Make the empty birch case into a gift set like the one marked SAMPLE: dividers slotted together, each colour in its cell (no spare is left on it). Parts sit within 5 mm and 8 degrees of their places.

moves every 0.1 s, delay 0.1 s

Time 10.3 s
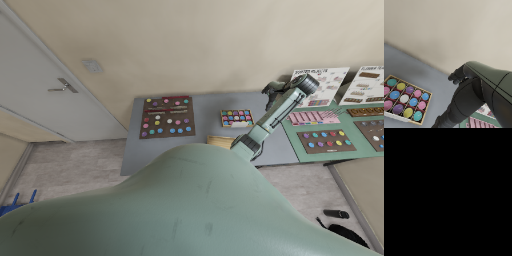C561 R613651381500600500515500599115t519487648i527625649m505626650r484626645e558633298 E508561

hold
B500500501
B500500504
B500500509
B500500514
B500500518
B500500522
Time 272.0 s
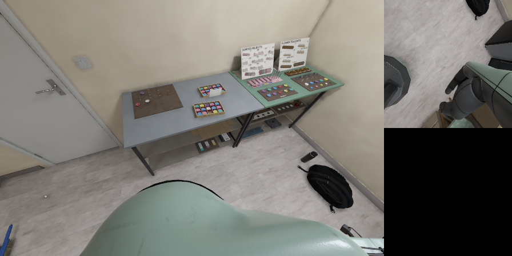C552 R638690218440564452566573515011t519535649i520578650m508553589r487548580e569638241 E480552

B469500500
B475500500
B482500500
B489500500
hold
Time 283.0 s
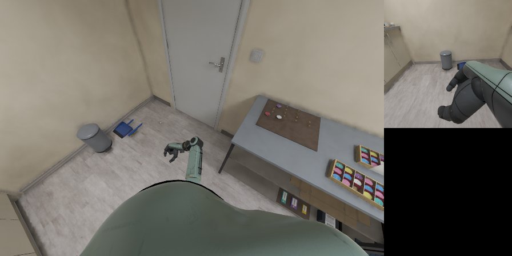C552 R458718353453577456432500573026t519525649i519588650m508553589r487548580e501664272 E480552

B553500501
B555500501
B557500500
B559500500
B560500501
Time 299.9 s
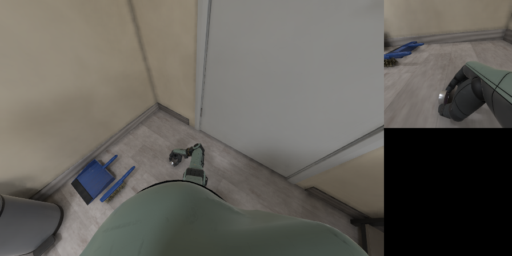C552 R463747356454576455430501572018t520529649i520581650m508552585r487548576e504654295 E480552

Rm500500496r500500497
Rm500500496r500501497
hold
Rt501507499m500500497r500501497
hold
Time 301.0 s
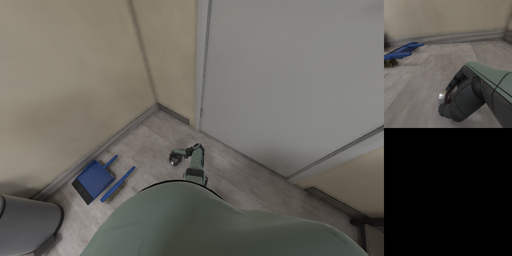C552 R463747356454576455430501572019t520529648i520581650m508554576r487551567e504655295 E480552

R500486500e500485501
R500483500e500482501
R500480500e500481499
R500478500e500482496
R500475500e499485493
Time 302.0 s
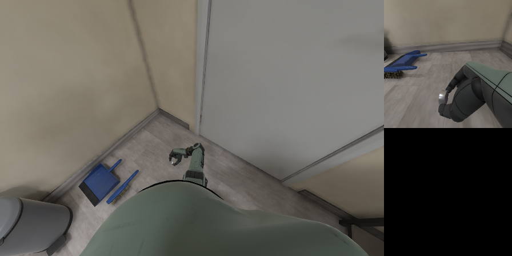C552 R463745356454577455430501572019t520529648i520581650m508554576r487552567e503657293 E480552

R500481500e500480501
R500479500e500481499
R500480500e500480500
R500480500e500480500
R500480500e500480500
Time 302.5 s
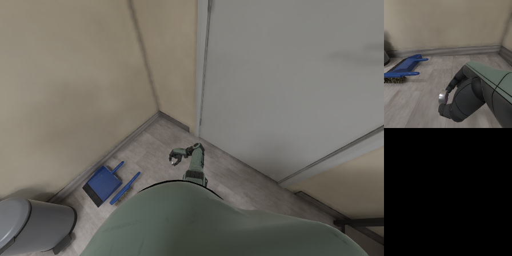C552 R463745356454577455430501572019t520529648i520581650m508554576r487552567e503657293 E480552

R500481499e500480501
R500482499e500479501
R500479500e500480500
R500479501e500480500
R500480500e500480500
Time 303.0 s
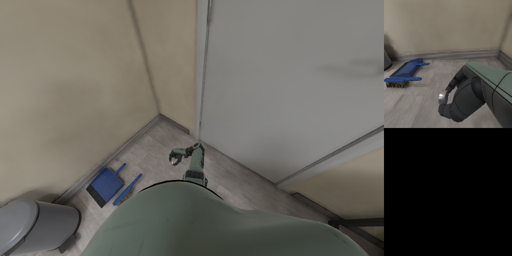C552 R463745356454577455430500572019t520529648i520581650m508554576r487552567e503657293 E480552

R500481500e500480501
R500481500e500480500
R500481500e500480500
R500481500e500480500
R500481500e500480500
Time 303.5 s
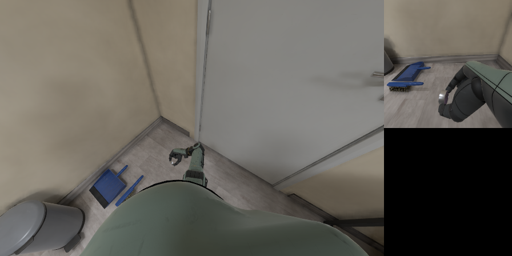C552 R463745356454577455430501572019t520529648i520581650m508554576r487552567e503657293 E480552

R500480500e500480500
R500479500e500480499
R500480500e500480500
R500481500e500480501
R500480500e500480500
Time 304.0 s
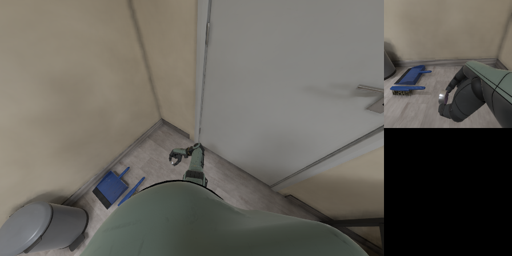C552 R463745356454577455430501572019t520529648i520581650m508554576r487552567e503657293 E480552

R500479500e500480499
R500481500e500479501
R500482500e500479501
R500481500e500480500
R500479500e500481499
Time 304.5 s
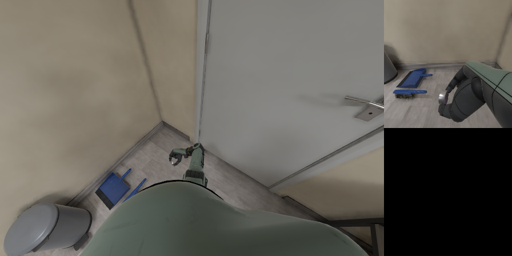C552 R463745356454577455430501572019t520529648i520581650m508554576r487552567e503657293 E480552

R500480500e500480500
R500481500e500480501
R500481500e500480500
R500480500e500481500
R500480500e500481499
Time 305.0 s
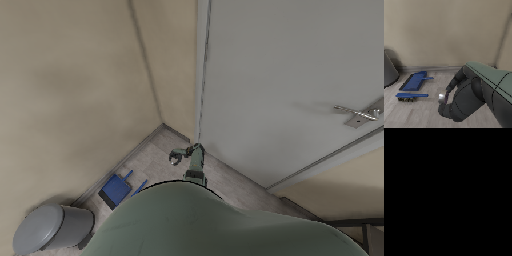C552 R463745356454577455430501572019t520529648i520581650m508554576r487552567e503657293 E480552

R500481500e500480501
R500483500e501478503
R500485500e501476506
R500488500e501480506
R500491500e501488503
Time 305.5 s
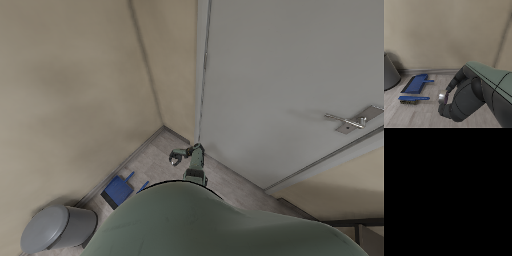C552 R463747356454576455430501572019t520529648i520581650m508554576r487552567e503656295 E480552

R500495500e500495500
Re500499499
hold
R500499500
hold
hold
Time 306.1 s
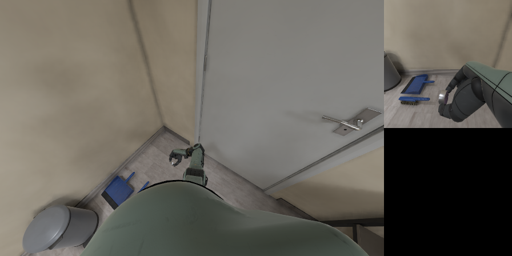C552 R463747356454576455430501572019t520529648i520581650m508554576r487552567e504654295 E480552

R500496501501501499500
R499492500502501497500
R499488499504501495500
R499485499504502494500
R498485499504502493500
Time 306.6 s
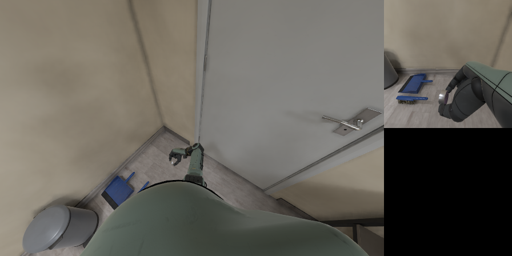C552 R463743357458581459432501573019t520529648i520581650m508554576r487552567e501660283 E480552

R498483499505502492500
R498480499506502491500
R498478499506502491500
R498476499506502489500
R497473499507503488500
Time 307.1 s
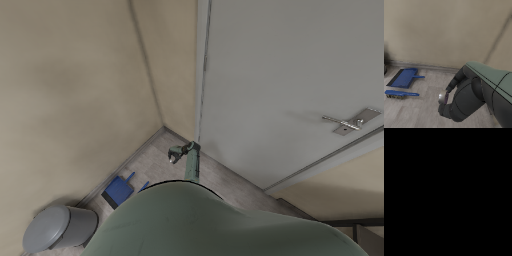C552 R462734357470590469435505576019t520529648i520581650m508554576r487552567e498665271 E480552

R496471499508503487500
R496470500509503486500
R495469501509503486500
R495469501509504486500
R495470501509504485500
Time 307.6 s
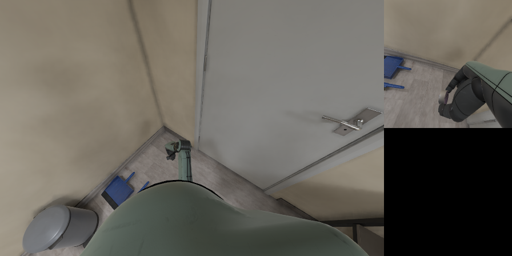C552 R461718357493599485442508581019t520529648i520581650m508554576r487552567e495667259 E480552

R494471501509503485500
R494471502509503485500
R493470503509503485500
R492470503509503486500
R492471504509504486500
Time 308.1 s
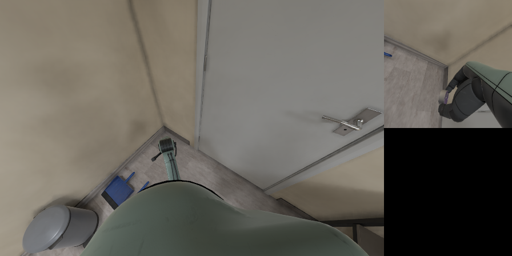C552 R459700359523597504451508587019t520529648i520581650m508554576r487552567e492667256 E480552

R492473505509504485500
R491473505508503485500
R490472506508503485500
R490473507509504485500
R491474507509504485500
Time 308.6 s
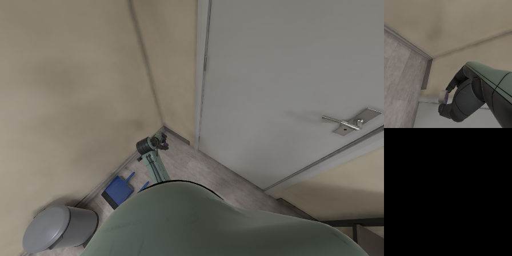C552 R456685362547587516459506591019t520529648i520581650m508554576r487552567e487666261 E480552

R491475506509503485500
R492478505508503487500
R493482505506502490500
R495487504504501493500t502507499
R497492503503501495500
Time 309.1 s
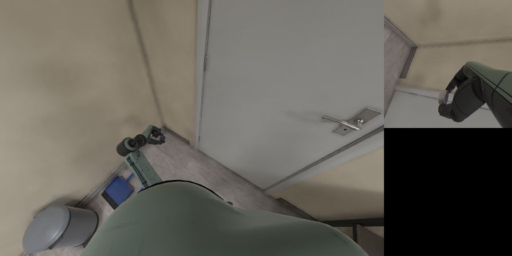C552 R453672366568569525465501594019t520529648i520581650m508554576r487552567e478664266 E480552

R499496501
hold
R500499500500500499500
hold
R500500500
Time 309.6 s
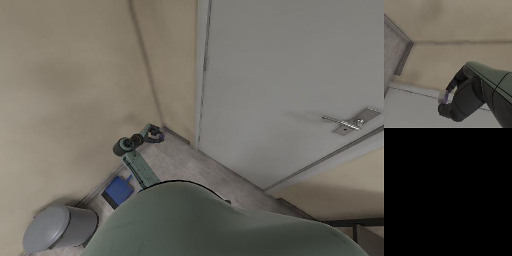C552 R452669367572564526466500594019t521529649i520581650m508554576r487552567e476664266 E480552

R500499500
R500495500e500494500
R500489500e501488500
R500485500e501484499
R500481500e500481500
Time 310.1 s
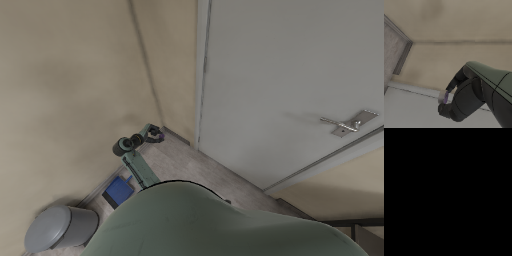C552 R452669367572564526466500594019t521529649i520581650m508554576r487552567e476665266 E480552

R500476500t499507498e499479501
R500474500e499479501
R500476500e499479501
R500479500e500480500
R500480500e500480500
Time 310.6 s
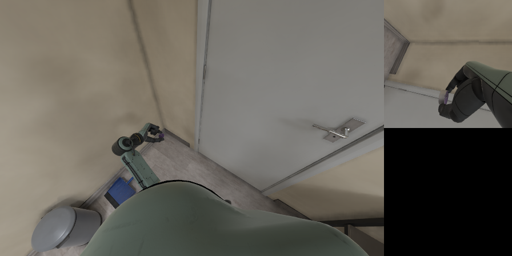C552 R452667367572564526466500594019t520529648i520581650m508554576r487552567e476665267 E480552

R500481500e501480500
R500480500e500480500
R500481500e500480500
R500480500e500480500
R500479500e500480500
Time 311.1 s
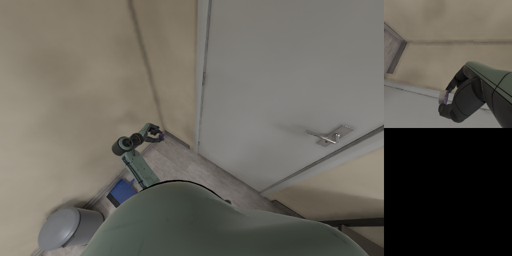C552 R452667367572564526466500594019t520529648i520581650m508554576r487552567e476664267 E480552

R500480500e500480500
R500480500e500480500
R500481500e501480500
R500480500e501480500
R500479500e500480500
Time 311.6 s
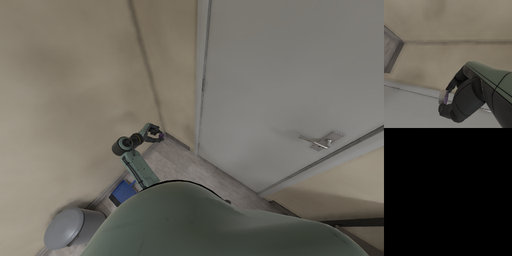C552 R452668367572564526466500594019t520529648i520581650m508554576r487552567e476665267 E480552

R500480500e500480500
R500480500e500480500
R501481500e501480500
R500480500e500480500
R500480500e500480500
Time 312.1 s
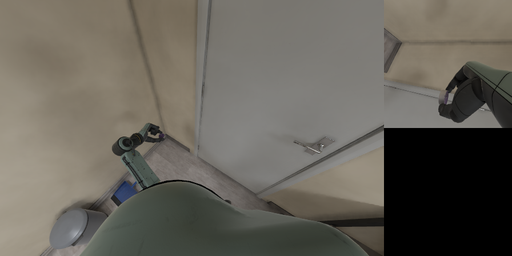C552 R452668367572564526466500594019t520529648i520581650m508554576r487552567e476665267 E480552

R500482500e501480499
R500486500e502481498
R500491500e501487498
R500496500
hold
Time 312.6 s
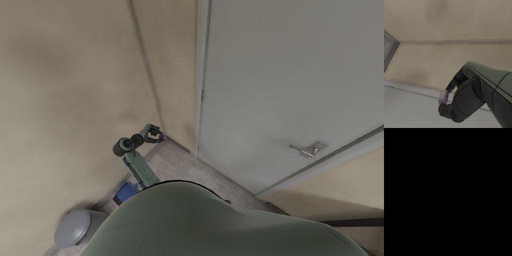C552 R452669367572564526466500594019t520529648i520581650m508554576r487552567e476664266 E480552

R500499500
hold
hold
hold
B497500500
B493500500
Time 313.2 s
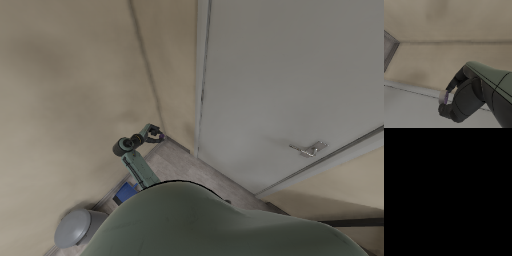C552 R452669367572564526466500594019t520529648i520581650m508554576r487552567e476664266 E480552

B489500500
B485500500
B481500500
B478500500
B474500500
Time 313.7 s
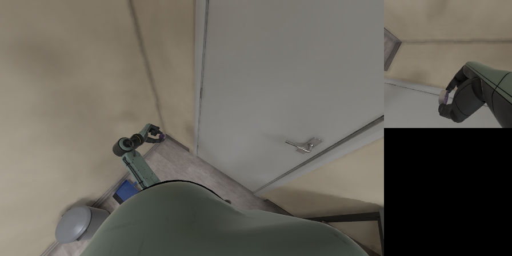C552 R452669367572564526466500594019t520529648i520581650m508554576r487552567e476664266 E480552

B470500500
B466500500
B463500500
B460500500
B457500500
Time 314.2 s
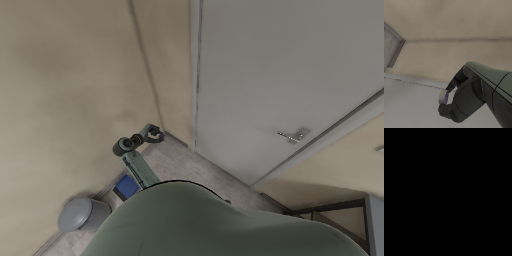C552 R452669367572564526466500594019t520529648i520581650m508554576r487552567e476664268 E480552

B453500500
B450500500
B448500500
B446500500
B444500500
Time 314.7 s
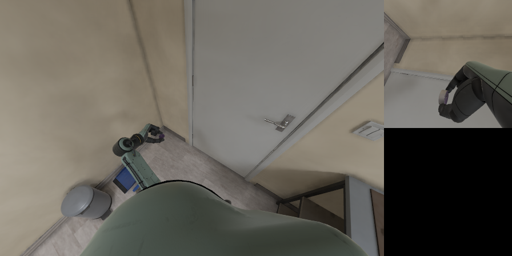C552 R452669367572564526466500594019t520529648i520581650m508554576r487552567e475664269 E480552

B442500500
B440500500
B438500500
B437500500
B436500500
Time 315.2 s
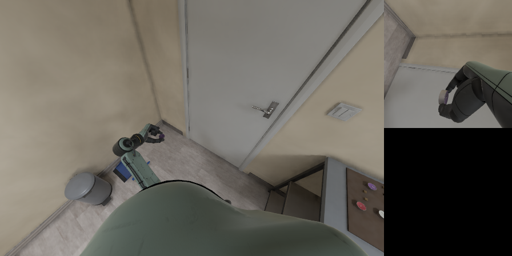C552 R452669367572564526466500594019t520529648i520581650m508554576r487552567e475664270 E480552

B435500500
B434500500
B433500500
B433500501
B434500501
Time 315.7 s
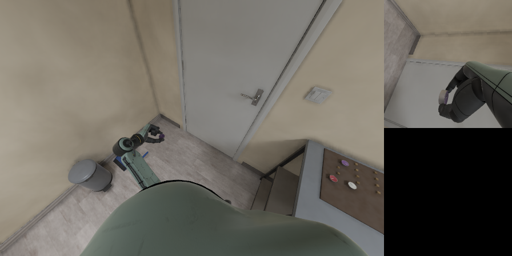C552 R452669367572564526466500594019t520529648i520581650m508554576r487552567e475664270 E480552

B434500500
B434500500
B435500500
B436500500
B438500500
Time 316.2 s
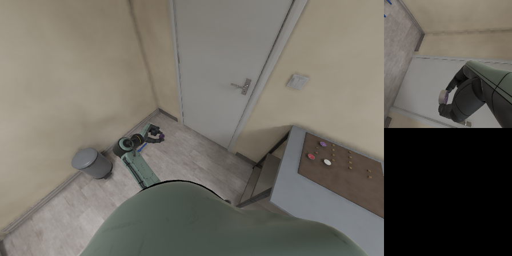C552 R452669367572564526466500594019t520529648i520581650m508554576r487552567e475664270 E480552

B439500500
B441500500
B443500500
B445500500
B447500500
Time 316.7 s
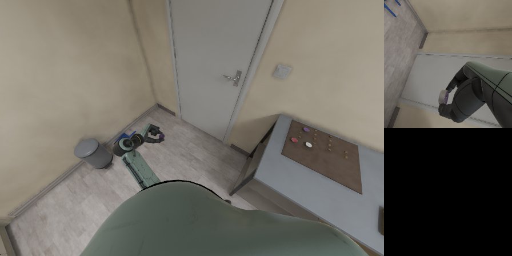C552 R452669367572564526466500594019t520529648i520581650m508554576r487552567e475664269 E480552

B449500500
B452500500
B456500500
B459500500
B461500500
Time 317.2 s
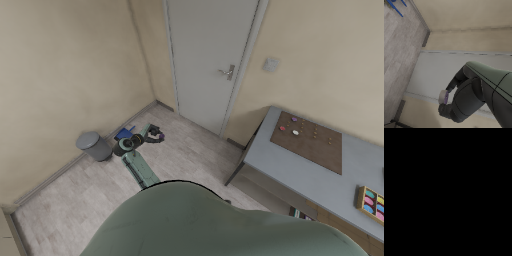C552 R452669367572564526466500594019t520529648i520581650m508554576r487552567e476664269 E480552

B465500500
B469500500
B472500500
B475500500
B479500500
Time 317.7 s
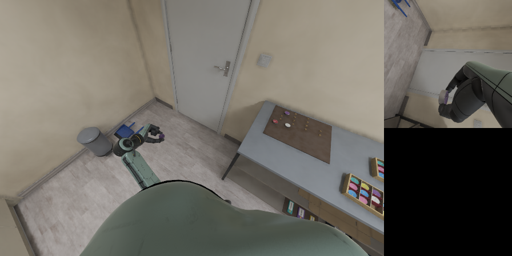C552 R452669367572564526466500594019t520529648i520581650m508554576r487552567e476664267 E480552

B484500500
B488500500
B491500500
B495500500
B499500499
